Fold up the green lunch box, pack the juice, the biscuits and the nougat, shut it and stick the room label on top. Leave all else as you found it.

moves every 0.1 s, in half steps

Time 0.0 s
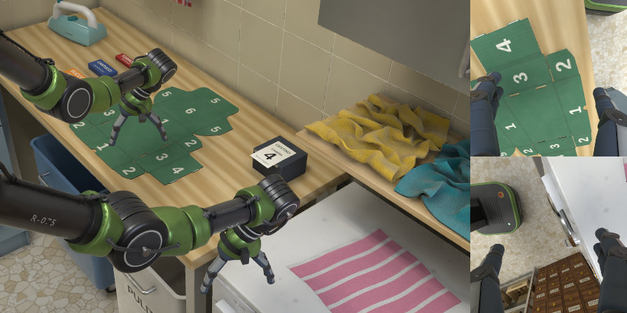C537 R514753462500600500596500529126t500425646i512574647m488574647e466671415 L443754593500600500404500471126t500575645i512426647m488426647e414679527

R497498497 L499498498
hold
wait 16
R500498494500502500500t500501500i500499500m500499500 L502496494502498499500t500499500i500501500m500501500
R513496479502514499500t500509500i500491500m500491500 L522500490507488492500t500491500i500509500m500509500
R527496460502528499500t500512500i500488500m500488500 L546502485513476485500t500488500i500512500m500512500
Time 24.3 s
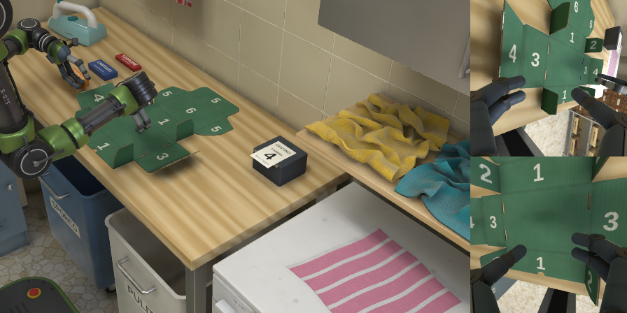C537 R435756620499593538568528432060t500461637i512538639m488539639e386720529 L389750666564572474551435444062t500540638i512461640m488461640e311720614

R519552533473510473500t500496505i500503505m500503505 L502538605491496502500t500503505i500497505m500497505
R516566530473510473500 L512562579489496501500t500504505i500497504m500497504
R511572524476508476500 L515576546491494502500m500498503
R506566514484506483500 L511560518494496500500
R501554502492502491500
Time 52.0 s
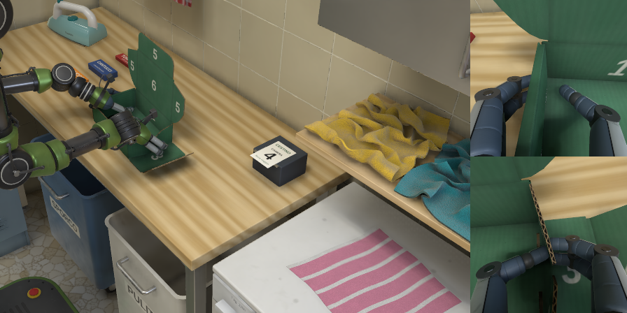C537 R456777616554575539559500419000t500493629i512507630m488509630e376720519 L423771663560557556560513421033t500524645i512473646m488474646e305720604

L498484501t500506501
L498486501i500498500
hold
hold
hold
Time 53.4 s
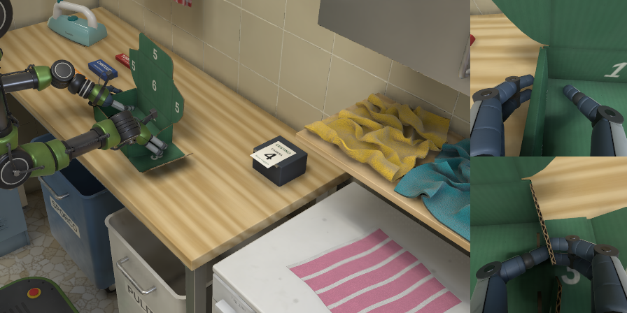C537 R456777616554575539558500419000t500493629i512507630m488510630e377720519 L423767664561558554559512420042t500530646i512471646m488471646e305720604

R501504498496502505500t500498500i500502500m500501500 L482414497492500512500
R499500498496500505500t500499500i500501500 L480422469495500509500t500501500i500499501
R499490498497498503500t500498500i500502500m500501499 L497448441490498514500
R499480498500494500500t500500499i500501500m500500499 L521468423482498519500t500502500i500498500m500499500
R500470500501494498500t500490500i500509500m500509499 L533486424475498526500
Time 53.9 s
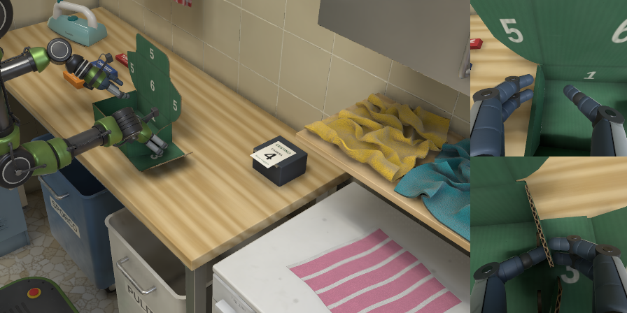C537 R455776616551577537559500419003t500490629i512509630m488512631e377720520 L421753656554569548558512419043t500531646i512470647m488470646e305720604

R500468500501492496500t500493500i500505500m500505500 L532496436473498527500t500502500m500498501
R501456498501490496500t500488500i500510500m500509500 L522504461472496529500i500499500
R499448496501488496500t500496500i500505500m500502500 L513516479472496529500t500502500i500498500m500498500
R502440492502486494500t500494500i500508500m500505500 L505534491473496527500
R506440487502482492500 L501558496471498527500t500502500i500498500m500498500
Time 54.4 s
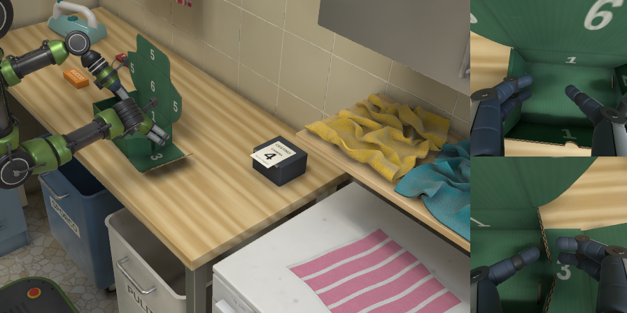C537 R456765615550575542566499424022t500480629i512519630m488519630e376720519 L426756647535588533558508419048t500533646i512468647m488468647e318720610

R515442465503478490500 L502580499471498527500
R526446443503476490500 L502592501473498525500m500499500
R534458423503476490500 L500582500484498518500
R537468413502478492500 L498560499
R537480407502480492500 L498538499
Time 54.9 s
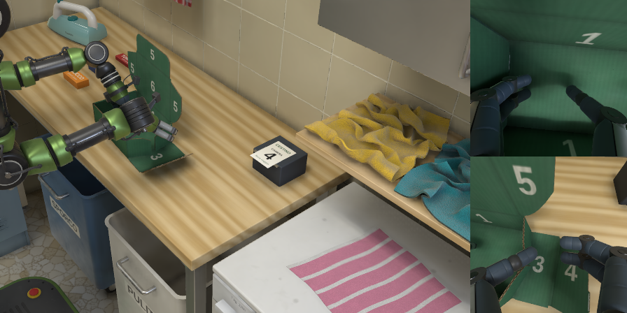C537 R462755603547571553578495437028t500477629i512522631m488522630e375720519 L426774647519597518558504419050t500534646i512467647m488467647e327718615

R535488412502484494500 L496524499500500500500
R522496440
R513500472499496498500
hold
Lm500501501
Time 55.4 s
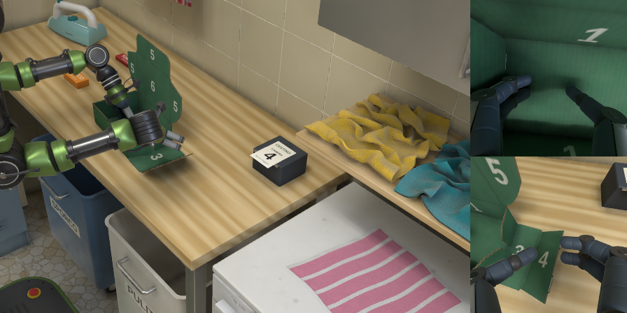C537 R467753591545569557582493444028t500477629i512522631m488522630e375720520 L426775647519596518558504419050t500534645i512467647m488466646e327718615

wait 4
R499500502 Lt500501501
Lm500501502
hold
hold
Rt500497503i500502502m500502502
Rt500486512i500513511m500513511 Lm500501501
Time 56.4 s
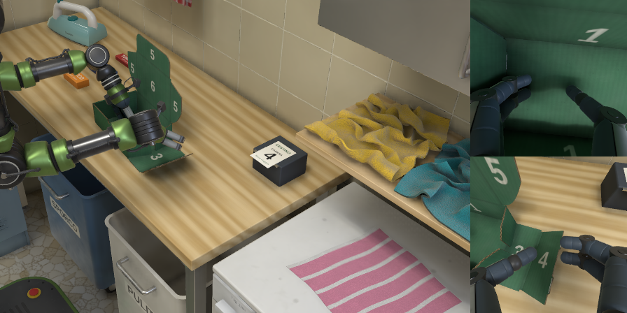C537 R467753591545569557582493444031t500475631i512523632m488523632e375720520 L426775647519597518558504419050t500534646i512467647m488467647e328718615

Rt500468518i500531517m500532517 Lt500501500
Rt500457513i500540514m500540514
Rt500463505i500535506m500535506
Rt500478500
Rt500490499i500513499m500513499
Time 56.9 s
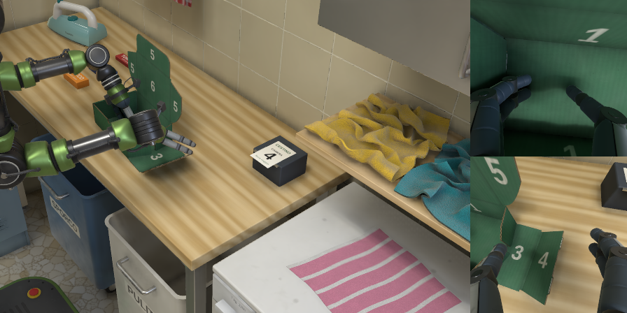C537 R467753591545569557582493444124t500427646i512568647m488568647e375720520 L426775647518597518558504419050t500534645i512467647m488467647e328718615

Ri500507499m500507499
hold
R486508498498500501500
R465526498492502506500
R457546497489502509500
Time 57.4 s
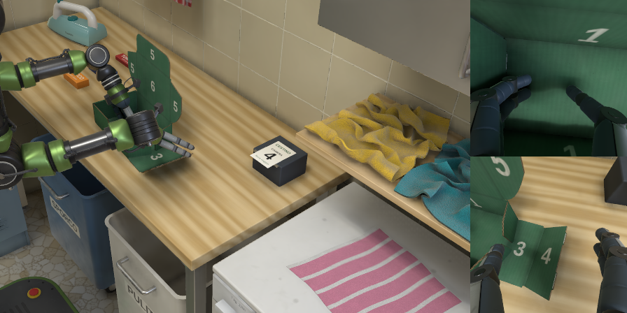C537 R463756591544572554582493443126t500425646i512574647m488574647e374720519 L426775647518597518558504419050t500534645i512467647m488467647e328718615

R470562497487502509500
R486556506489502507500 Lm500500501
R493532523
R491512537
R487502544
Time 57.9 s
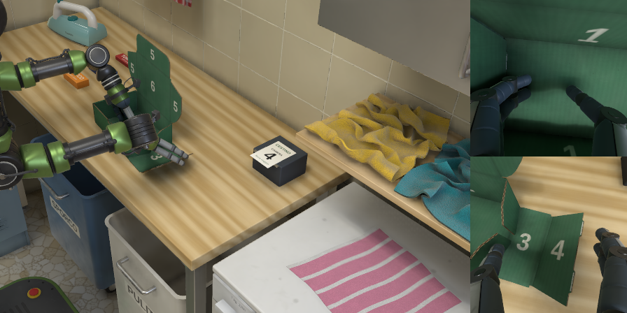C537 R460765595541576550582493443126t500425646i512574647m488574647e373720519 L426775647518597518558504419050t500534645i512467647m488467647e328718615

R481500542
R478498539
R488498511
R514498467
R529482438
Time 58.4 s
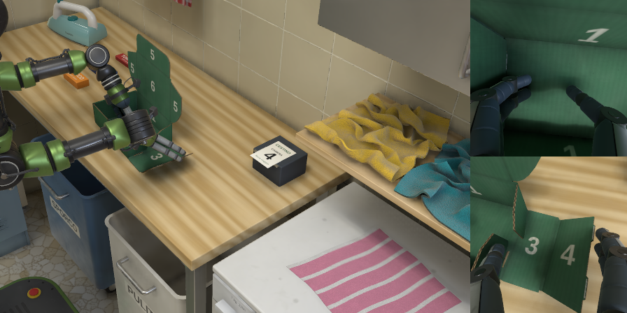C537 R459765596541576550582493443126t500425646i512574647m488575646e374720518 L426775647519597518558504419050t500534645i512467647m488467647e328718615

R531452432 Lt500501501
R519444449
R508460473
hold
hold
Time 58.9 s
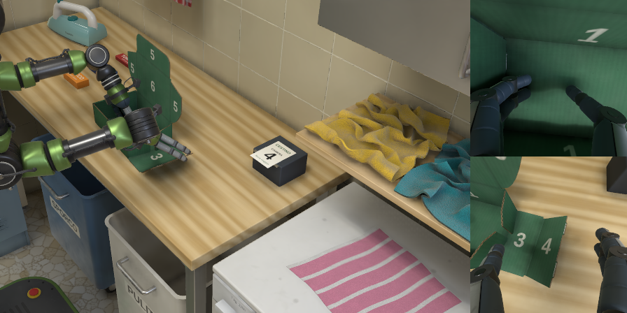C537 R462756588541576550582493443126t500425646i512574647m488574646e373720519 L426775647519597518558504419050t500534646i512467647m488467647e328718615

Lt500502500
hold
R516498517
R542494546
R560498564
R561508567
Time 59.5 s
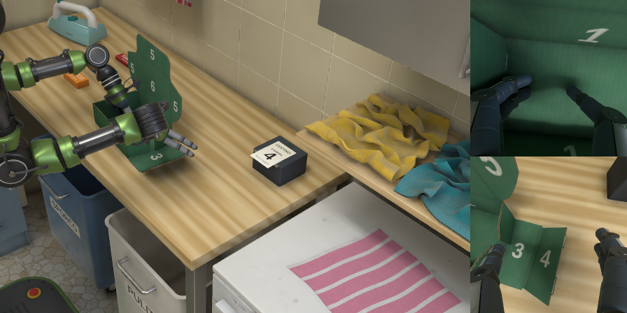C537 R468756595541576550582493443126t500425646i512574647m488574646e381720522 L426775647519597518558504419050t500534645i512467647m488467647e328718615

R544528549
R523548526
R498550512
R479532513
R469512520
